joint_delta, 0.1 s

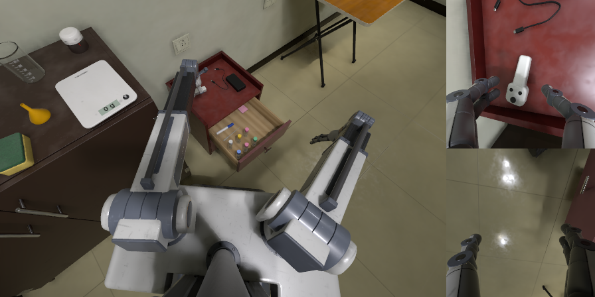R joints 37 73 100 0 -73 -94, 446 -468 244, 0 1 -100, 55 84 1, 126, tips 0 -75 146, 12 74 147, -12 74 147. L joints 4 75 226 -2 -50 35, 776 222 259, 42 6 -91, -71 -60 -37, 68, tips 0 43 146, 12 -42 147, -12 -42 147. Torso joints 354. Camera 21 5 1083, 41 4 -91, 9 -100 0

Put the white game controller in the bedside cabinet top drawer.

R500505499500495500500 L500522494501478499499t500500500i500500500m500500500 T475
